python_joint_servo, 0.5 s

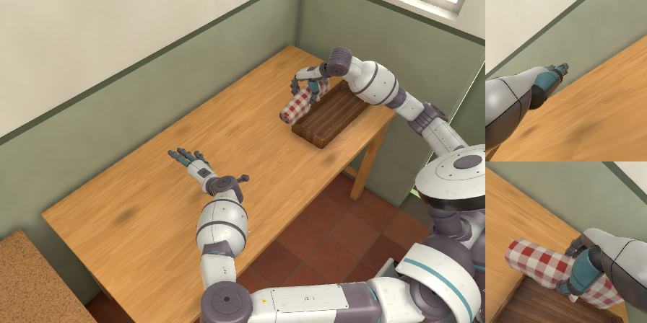R joints 98 47 -39 96 52 -88 28, 866 -329 144, 0 -1 -100, 100 3 0, 55, tips 21 18 153, 30 93 155, 5 93 154. L joints 139 55 -116 107 23 -47 88, 903 263 79, 46 0 -89, -89 1 -46, 35, tips 72 -128 92, 37 -178 119, 6 -190 126. Torso joints 282. Base. Camera 159 773 1246, 45 -46 -77, -72 -70 0
right.servo_j([1.712, 0.822, -0.676, 1.674, 0.906, -1.540, 0.490])
right.gripper.move(0.055)
right.move_thumb(0.021, 0.018, 0.153)
right.move_index(0.030, 0.093, 0.155)
right.move_middle(0.005, 0.093, 0.154)
left.servo_j([2.434, 0.959, -2.019, 1.864, 0.405, -0.821, 1.544])
left.gripper.move(0.035)
left.move_thumb(0.072, -0.128, 0.092)
left.move_index(0.037, -0.178, 0.119)
left.move_middle(0.006, -0.190, 0.126)
torso.move(0.282)
base.move(0.000, 0.000, 0.000)

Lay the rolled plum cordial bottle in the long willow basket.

right.servo_j([1.580, 1.035, -0.575, 1.750, 1.041, -1.464, 0.422])
right.gripper.move(0.040)
right.move_thumb(0.024, 0.049, 0.147)
right.move_index(0.030, 0.074, 0.151)
right.move_middle(0.006, 0.082, 0.152)
left.gripper.move(0.036)
left.move_thumb(0.073, -0.128, 0.092)
